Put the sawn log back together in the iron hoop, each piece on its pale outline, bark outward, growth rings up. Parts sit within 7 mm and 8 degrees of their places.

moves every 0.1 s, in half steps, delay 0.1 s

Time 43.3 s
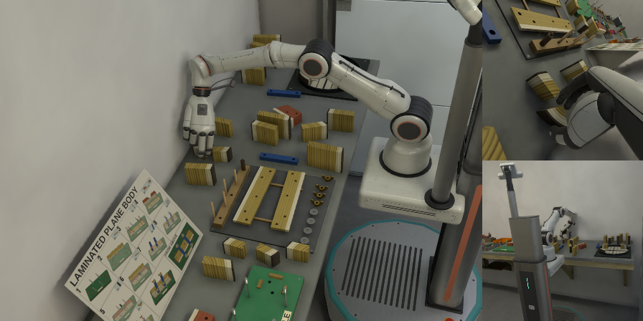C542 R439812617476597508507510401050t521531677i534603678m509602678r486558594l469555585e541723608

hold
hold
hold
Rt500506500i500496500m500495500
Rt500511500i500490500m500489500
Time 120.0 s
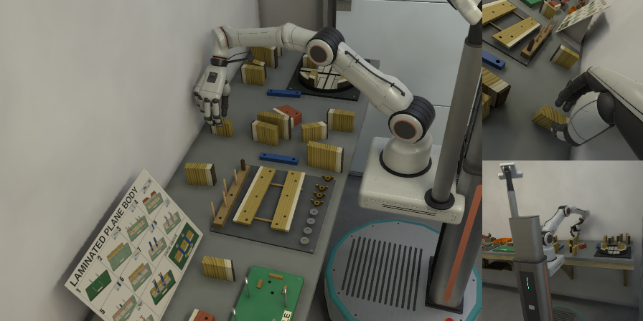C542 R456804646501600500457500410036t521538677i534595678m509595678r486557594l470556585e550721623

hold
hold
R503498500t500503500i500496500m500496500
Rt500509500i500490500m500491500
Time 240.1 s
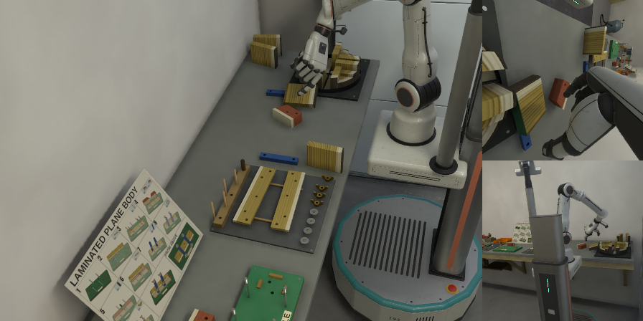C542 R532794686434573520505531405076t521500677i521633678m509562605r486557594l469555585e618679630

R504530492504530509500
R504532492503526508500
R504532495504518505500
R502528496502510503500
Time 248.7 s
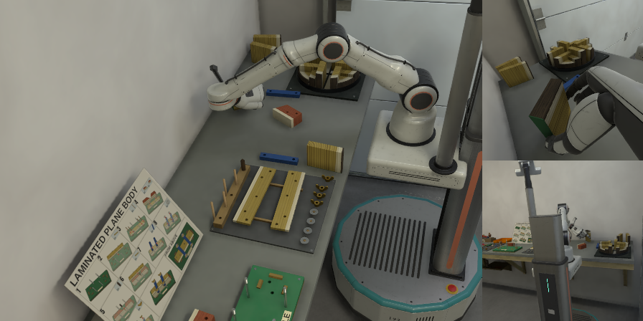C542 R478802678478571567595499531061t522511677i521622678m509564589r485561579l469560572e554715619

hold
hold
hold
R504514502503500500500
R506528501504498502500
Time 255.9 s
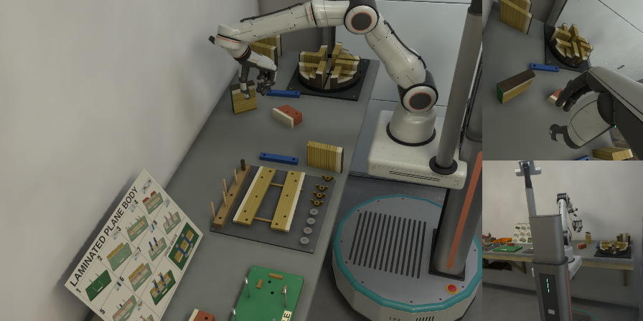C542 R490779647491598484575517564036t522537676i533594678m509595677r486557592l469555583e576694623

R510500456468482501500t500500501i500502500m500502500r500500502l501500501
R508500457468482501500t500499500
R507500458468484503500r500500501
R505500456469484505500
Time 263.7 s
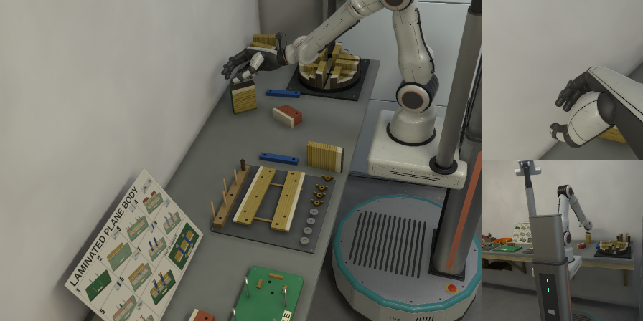C542 R471775671418541460458505591038t522537676i533596678m509596677r486557594l470555584e606682630

R544542554515520487500
R531538539510514490500
R518532521507510493500
R510518510
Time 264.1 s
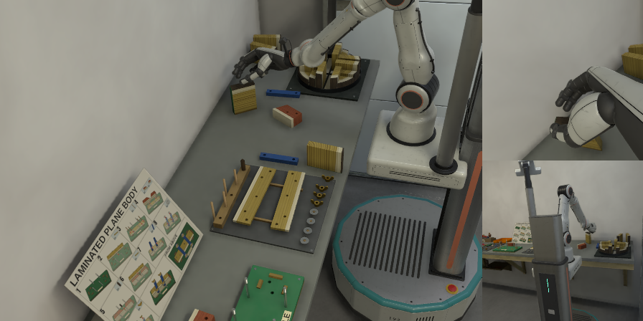C542 R477783681418550472468500595038t522537676i533596678m509596677r486557594l470555584e605682631

R504506502
hold
hold
R502514499
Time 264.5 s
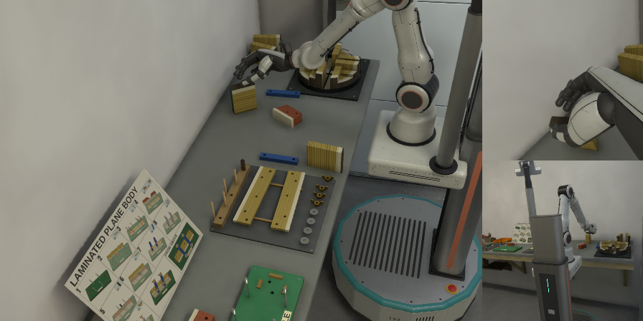C542 R478784681418551473469500595038t522537676i533596678m509596677r486557594l470555584e605682631

R502530499
R503540500
R501542502
R503542500
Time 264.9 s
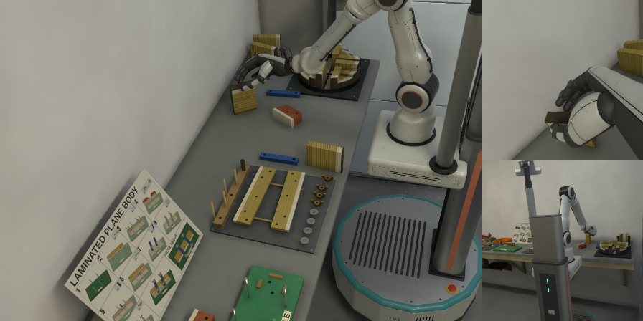C542 R478792681418551473469500595038t522537676i533596678m509596677r486557594l470555584e599684634

R502542499
R502540499
R502540499
R503536500
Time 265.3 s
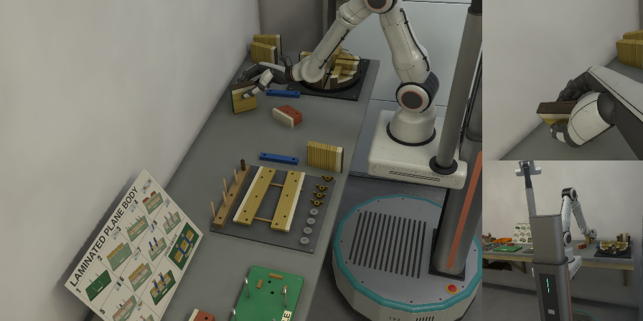C542 R478801681418551473469500595038t522537676i533596678m509596677r486557594l470555584e593687638

R503530500
R503516500
hold
R502498499
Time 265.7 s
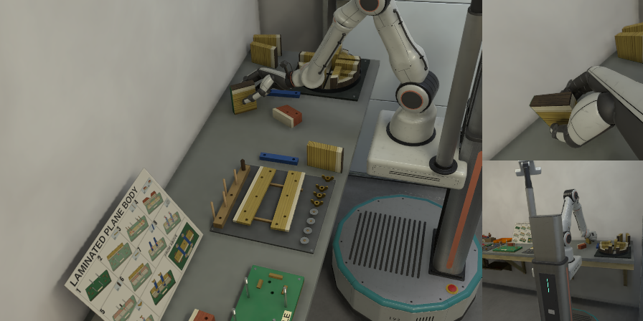C542 R478806681418550473469500595038t522537676i533596678m509596677r486557594l470555584e589689640

hold
Rt500502500i500498500m500498500
Rt500508500i500493500m500493500
Rt500511500i500489500m500489500
Rt500510500i500489500m500489500
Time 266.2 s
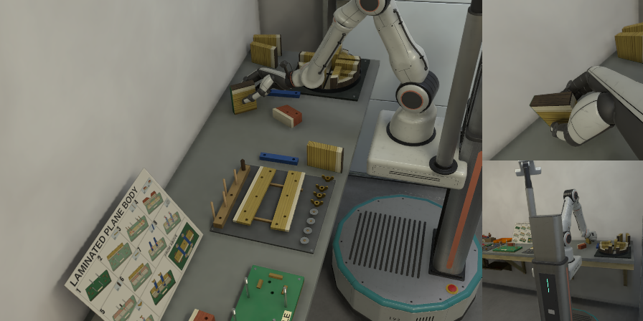C542 R478806681418551473469500595028t522542676i533591678m509592678r486557594l470555584e590689640

Rt500499500i500501500m500501500
Rt501507497i499499498m500500498r500500497l500500498
Rt501515495i499496498m499496497r500500496l501500496
Rt501517495i499493498m499493497r500500496
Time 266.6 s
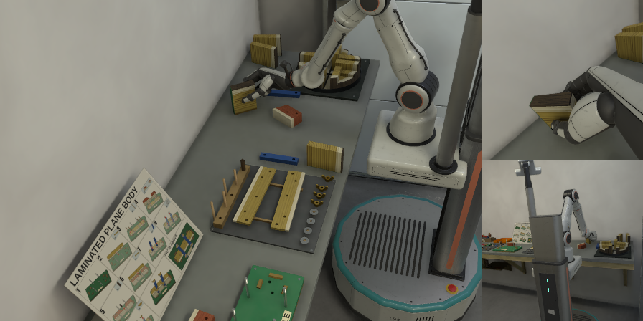C542 R478806681418551473469500595022t522545676i533589678m509589677r486557592l470555583e590689640

R503494500t501516495i499491497m499491497r500500496l501501496
R503480500i499490497m500491497r500500496l501501496
R500462500500498500500r500501496
R500444500501492494500i499492498r500501496l500501497
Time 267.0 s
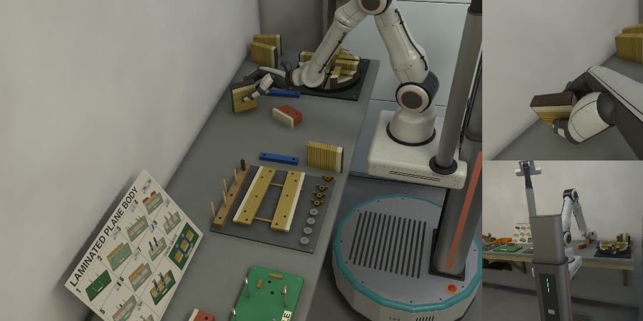C542 R478803681418551473469500595021t521546675i533588677m509588677r486557587l470556578e591689639

R500436503505484489500t502517495r499501496l500501497
R500444503507480485500
R500462503507478483500r499501497l500501497
R500474503508478484500
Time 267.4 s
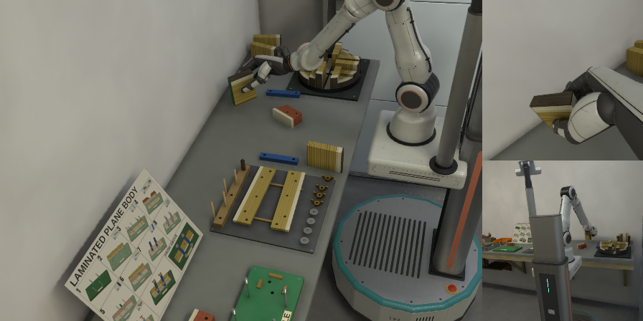C542 R477792681428560464456501590021t521546676i533588678m509588677r486558582l470558574e601684635

R498480504509476486500
R498486501509476486500r500502498l500501499
R500488503511476485500
R498490501511476485500
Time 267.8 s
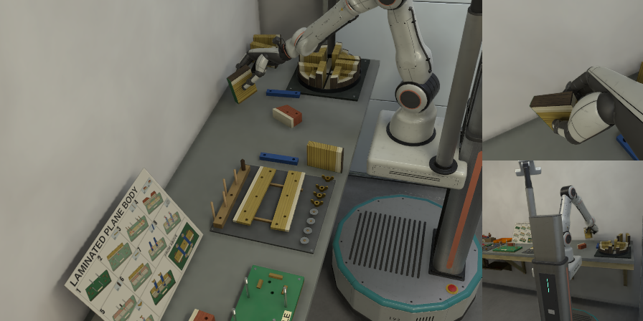C542 R477790681441569458443500582021t521546676i533588678m509588677r486559580l469559572e602684636

R497492500511476485500
R499494498514476485500
R499494498514476485500
R499496498515474487500
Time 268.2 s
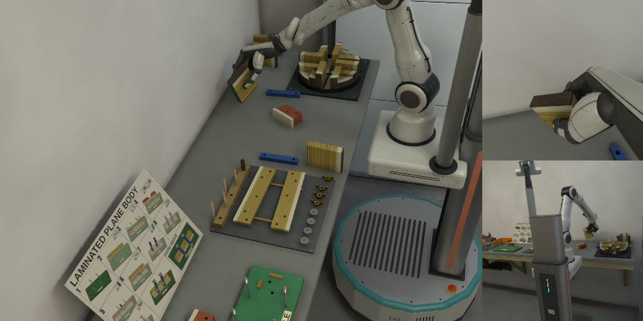C542 R477789681457579456429500570021t521546676i533588678m509588677r486560580l469559572e601684637

R499498498515474487500
R499498498516476488500
R499498498516474488500t503516496r500502499
R499500496517474490500
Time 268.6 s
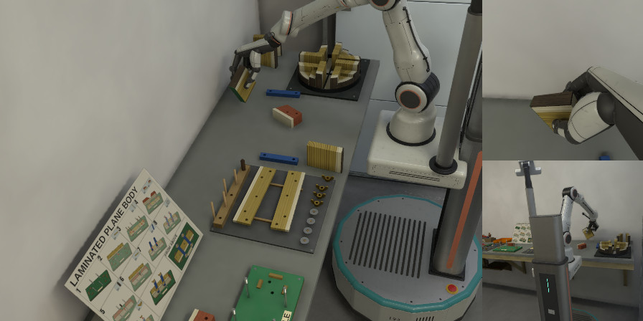C542 R477790681473587459417501556021t521546676i533588678m509588677r486560579l469559572e598686639

R498500497517474490500
R499500496519474491500
R498502497519474491500
R498502494520474493500
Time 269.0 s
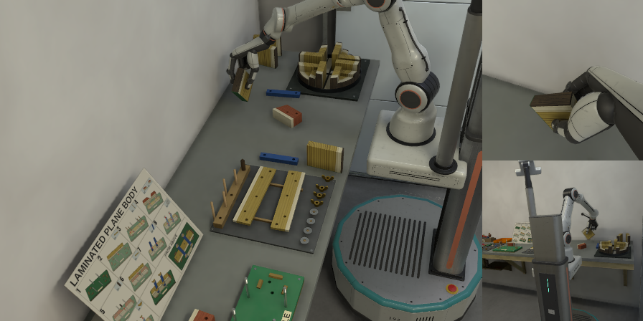C542 R478791681488594468408501538021t522546676i533588678m509588677r486562579l469559572e595687640

R499502496521472495500
R501504494519472496500
R501504494521472495500
R500504493522474496500
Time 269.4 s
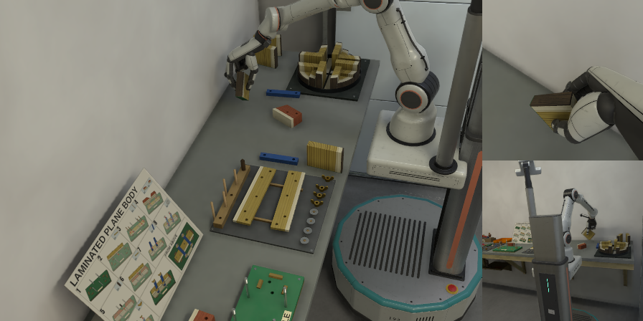C542 R478793681498599483401501515021t522546676i533588678m509588677r486562579l469559572e592688640

R500504493522472499500
R501506494522472499500
R501506494522472499500
R503506493523472501500
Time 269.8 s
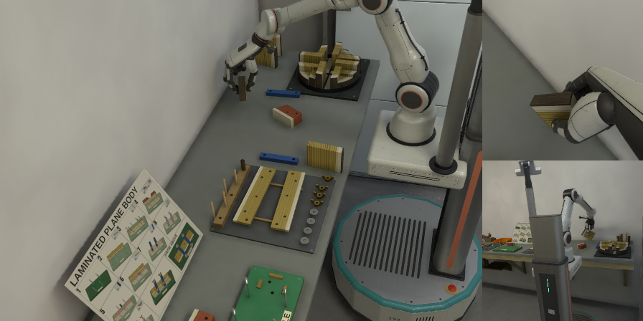C542 R477795680501600498400501497021t522546676i533588678m509588677r486562579l469559572e591688639

R505506494522470504500
R505506494522470504500
R504506495521472505500
R505508494519474506500
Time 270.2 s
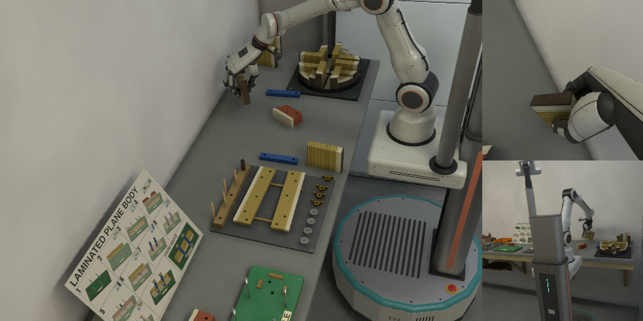C542 R478797680497599515403501475021t522546676i533588678m509588677r486562579l469559572e592688638

R506508495520474508500
R506510495520474508500
R505510496519474509500
R506512495517474510500
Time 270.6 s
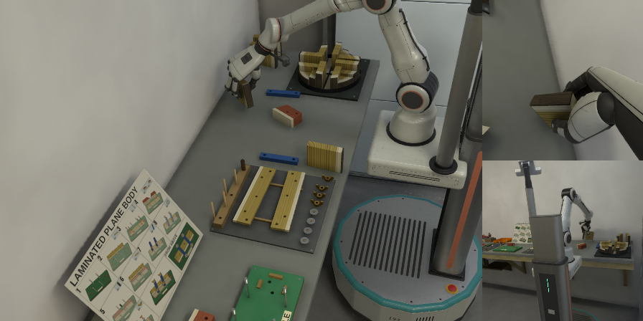C542 R478800680486594530411501454021t522546676i533588678m509588677r486562579l469559572e593687636

R508512497517474510500
R508512497517474510500
R506514498514478509500
R506514498509484509500t500516495i499491497
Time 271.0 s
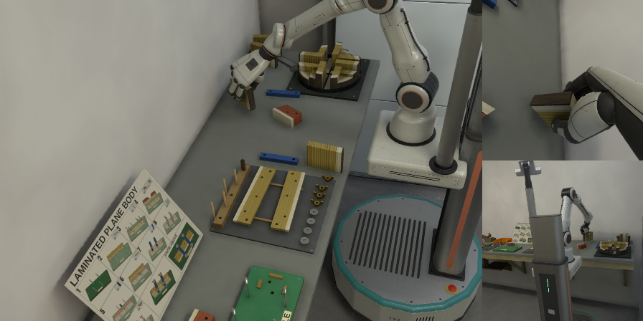C542 R478803679472589537421501439021t523546676i534588678m509588677r486562579l469559572e594686637

R504510499506490505500
R503506500
hold
hold
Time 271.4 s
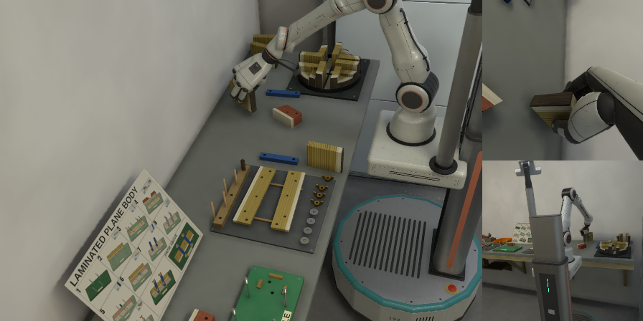C542 R478805680469587538424501435020t522546676i534588677m509588677r486562579l469559572e594687637

hold
R503512498501500502500
R504528499
R503530500501500502500
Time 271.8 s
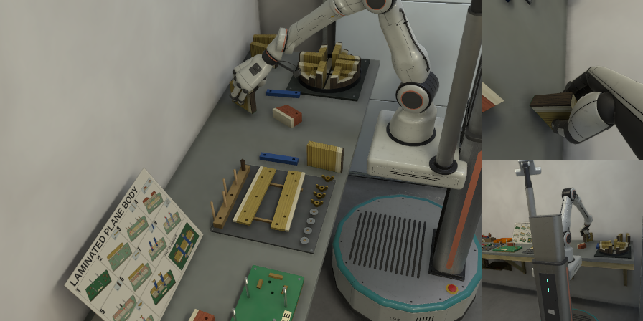C542 R478808679468587539424501435020t522546676i534588677m509588677r486562579l469559572e593687638

R503520500
R503510498501500502500
hold
hold
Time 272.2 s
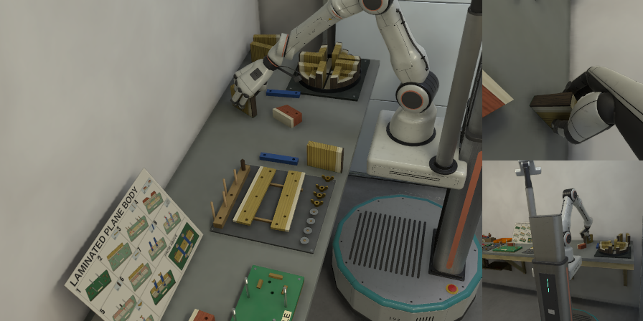C542 R478811680468586539424501435020t522546676i534587677m509588677r486562579l469559572e591688639

hold
R503500500t501509498i499496499m500496499
Rt501500500i500500501m500499500
Rt500499500i500501500m500501500
Rt500499500i500502500m500502500
Rt500499500m500503500
Rt500498500i500503500m500503500
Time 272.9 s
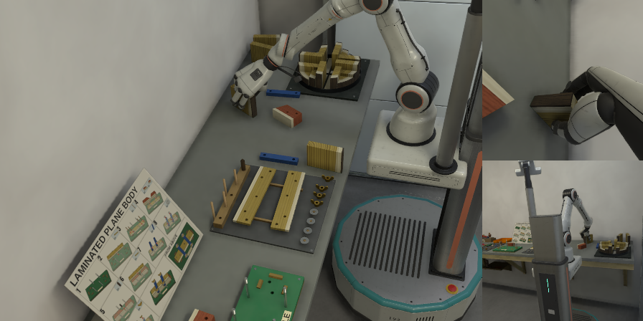C542 R478811680468586539424501435025t522543676i534590678m509590677r486562579l469559572e591688639

Rt500496500i500503500m500503500
Ri500503500m500503500r500499502l500499502
Rt500497500i500502500r500495505l501496504
Ri500502500m500502500r500499507l500499506
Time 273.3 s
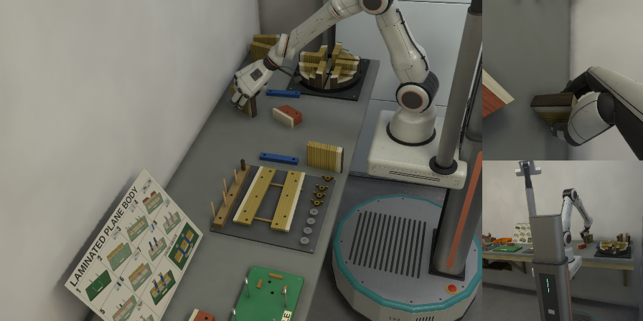C542 R478811680468586539424501435033t521539676i534593678m509594678r486559581l469558574e591688639

Rr500499505l501499504
R502496499r500499509l500501505
Rt500499500l501498506
R502496499r500498504
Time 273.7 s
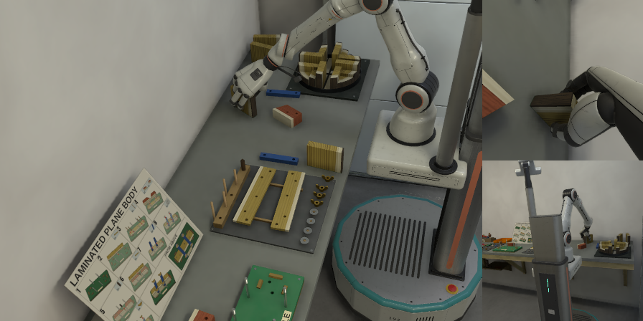C542 R478811680468586539424501435035t521538676i534595678m509595678r486557592l469557581e591688639

R500488500r500500502l501499503
R501474502
R501456502496498498500
R498442501490498493500
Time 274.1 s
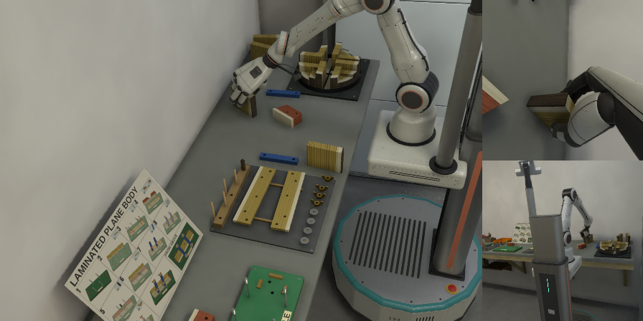C542 R478806680468587538424500435035t521538676i534595678m509595678r486557594l470555584e593687638

R496436505482500486500
R496438508475500479500
R495444511470500475500
R494450512468502473500
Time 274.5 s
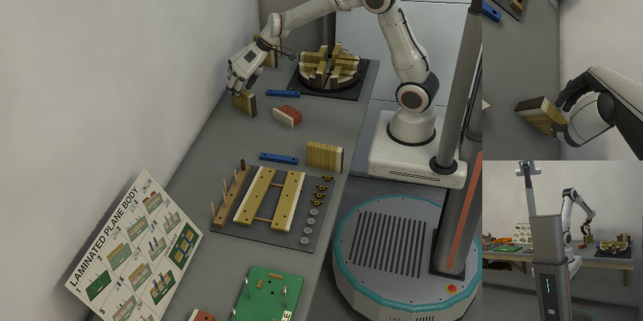C542 R477795680478594526425500434035t521538676i534595678m509595678r486557594l470555584e593687639

R494458509471502474500
R494466509474500477500
R496480508477500482500
R499496506483500487500
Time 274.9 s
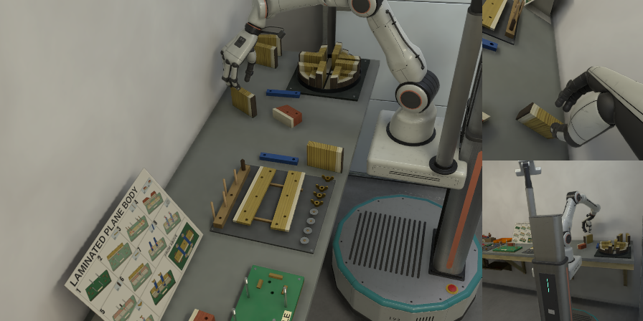C542 R477787681497600504424500434035t521538676i534595678m509595678r486557594l470555584e583695648

R500504503490500493500
hold
hold
hold
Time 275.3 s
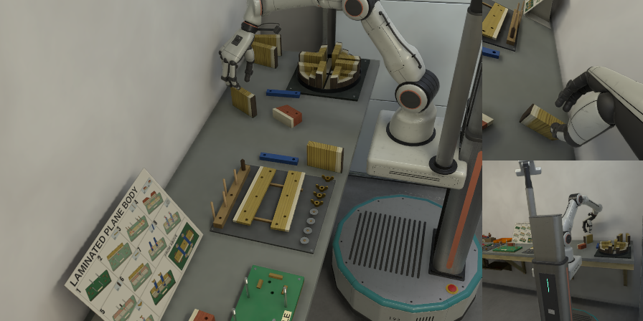C542 R477787681500600500424500434035t521538676i534595678m509595678r486557594l470555584e581698650

hold
R502510499
R503522500
R503534500
R502538499
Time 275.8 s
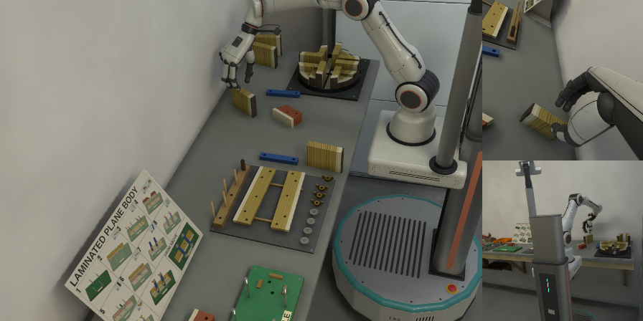C542 R477791681500600500424500434035t521538676i534595678m509595678r486557594l470555584e580699650

R502536499
R502524499
R503510500
R504502499
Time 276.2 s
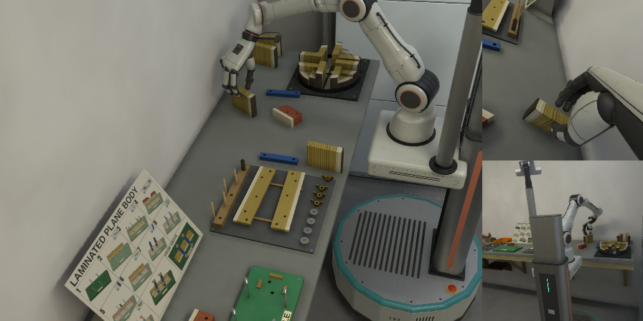C542 R477798681500600500424500434035t521538676i534595678m509595678r486557594l470555584e579700651

hold
R502498499
Rt500502500i500498500m500498500
Rt500508500i500492500m500492500
Rt500511500i500489500m500489500
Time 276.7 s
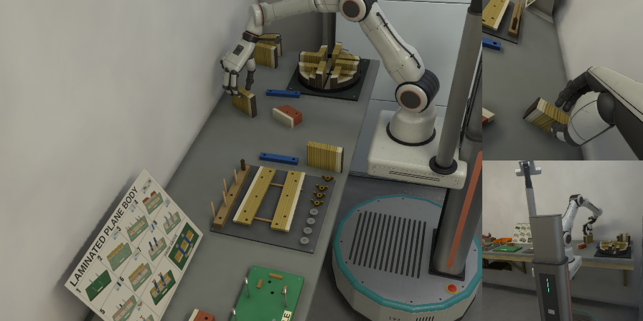C542 R477798681500600500424500434033t521539676i534593678m509594678r486557594l470555584e579700651

Rt500503500i500497500m500498500
Rt501503499i499501499m500501499r500500499l500500499
Rt501511496i499498498m499499498r500500496l500501497
Rt502517494i499493497m499494497l501501496
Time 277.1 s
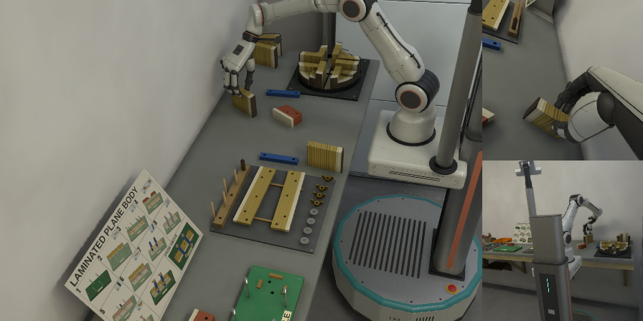C542 R477798681500600500424500434023t521544676i533589678m509589677r486557593l470556584e579700651

Rt501515495m499493497r500500496l501501496
R502494499t501515496i499490498m500491497r500500496l501501497
R503478500r500500496l501501497
R504458502500502500500r499501496l500501497
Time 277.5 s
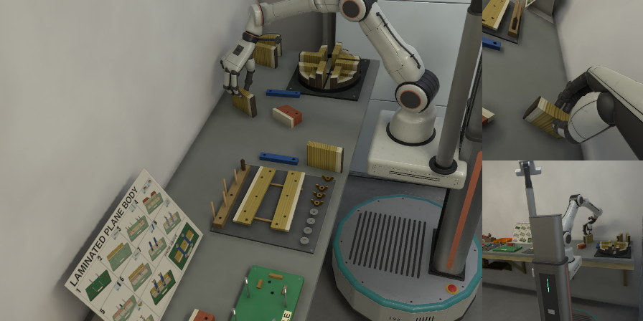C542 R477798681500600500424500434021t521546675i534588678m509588677r486557587l470557579e579699651

R512432506500512500500r499501496l500501497
R524420512500522500500
R534426520500530500500r500501496l500501497
R539446523500536500500
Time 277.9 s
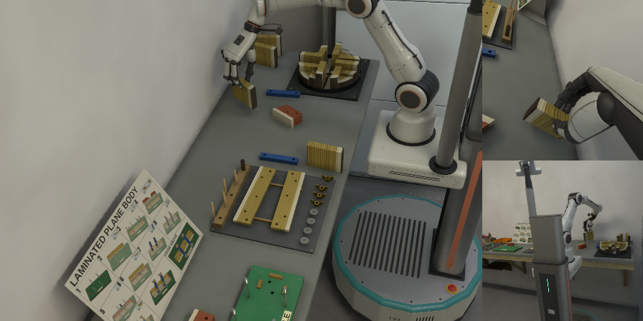C542 R479786683500600500419500441021t521545676i534587678m509588677r486558583l470558575e584695648

R539464523500538500500
R539472523500538500500r500502499l500500499
R541478522502538499500
R542480524502538499500
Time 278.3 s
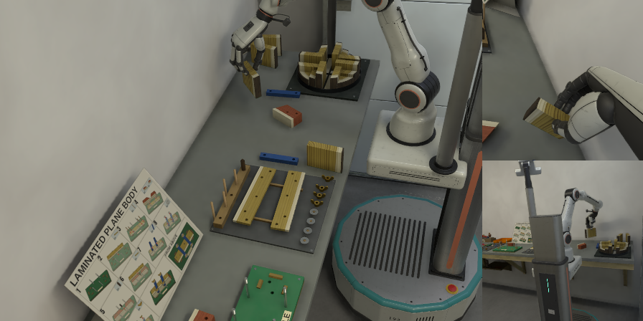C542 R487777688500600499406499466021t521545676i534587678m509588677r486559580l469559573e596687642

R542484524502538499500r499502499
R540488525502538499500
R540490525502538499500
R542490524502538499500
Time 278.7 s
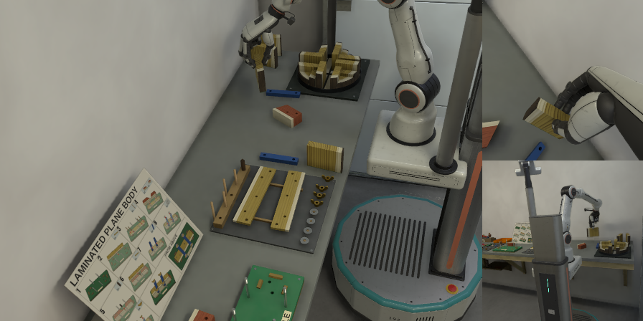C542 R497774694500600499400500499021t521545676i534587678m509588677r485561579l469559573e607682635

R541490522502538499500
R541492522503538500500
R539492523503538500500
R540492525502536499500
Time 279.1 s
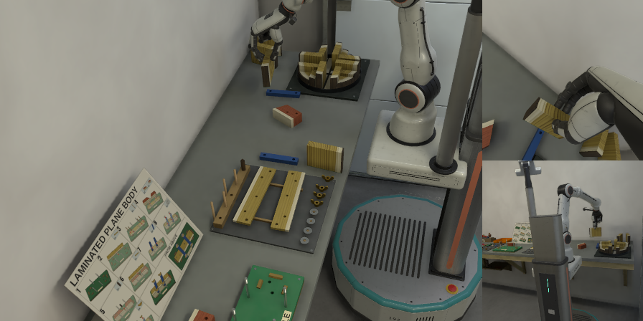C542 R505773700499600500404500528021t521545676i534587678m509588677r485561579l469559573e614680629

R540492525502538499500
R540492525502538499500
R541492522500538497500
R540492525500538497500
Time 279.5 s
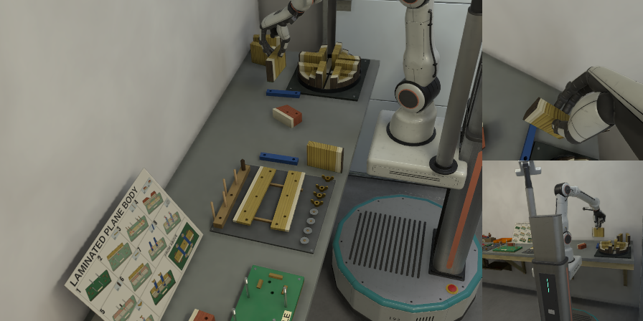C542 R513772705499600500416499554021t521545676i534587678m509588677r485561579l469559573e619679625

R540492525503538498500
R540490525503538498500
R540492525500538497500
R540492525500538497500
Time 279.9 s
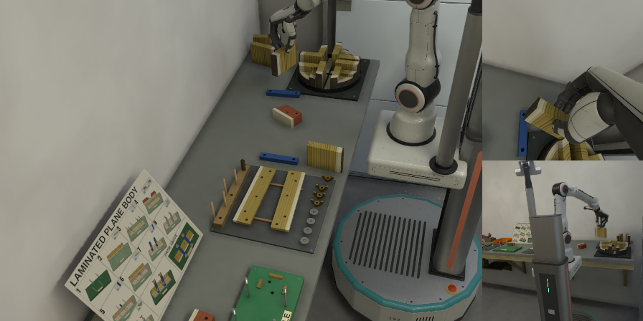C542 R522770711499600500435500576021t521545676i534587678m509588677r485561579l469559573e622678622

R540492525502538496500
R540492525502538496500
R540494525500538497500
R540494525500538497500
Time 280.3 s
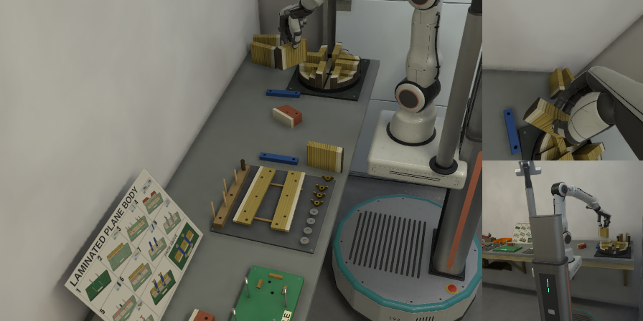C542 R530769717499600500460500591021t521545676i534587678m509588677r485561579l469559573e623678621

R540494525502540496500
R539494526502538496500
R539494526500538497500
R540496525500540497500
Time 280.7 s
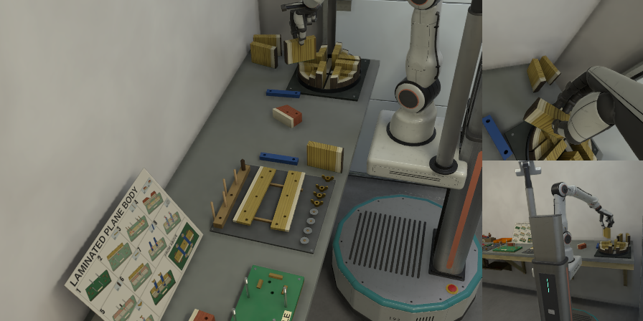C542 R539768722499600500488500599021t521545676i534587678m509588677r485561579l469559573e622678622

R540498525500538497500
R540498525500538497500
R538500525500536497500
R535504521499534496500
